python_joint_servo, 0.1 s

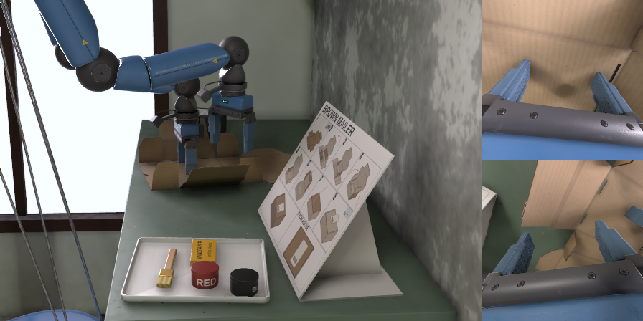R joints -7 18 83 2 -101 -30, 541 -150 132, 0 3 -100, -61 79 2, 94. L joints -22 11 72 0 -83 24, 466 57 15, 1 0 -100, -4 100 0, 94. Torso joints 777. Base. Camera 160 -1714 593, 24 92 -30, 97 -25 2
right.servo_j([-0.126, 0.316, 1.453, 0.031, -1.765, -0.527])
right.gripper.move(0.094)
left.servo_j([-0.390, 0.197, 1.250, -0.001, -1.444, 0.425])
left.gripper.move(0.094)
torso.move(0.777)
base.move(0.000, 0.000, 0.000)

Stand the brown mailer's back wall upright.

right.servo_j([-0.166, 0.392, 1.327, 0.015, -1.705, -0.832])
left.servo_j([-0.385, 0.202, 1.207, 0.005, -1.406, 0.419])
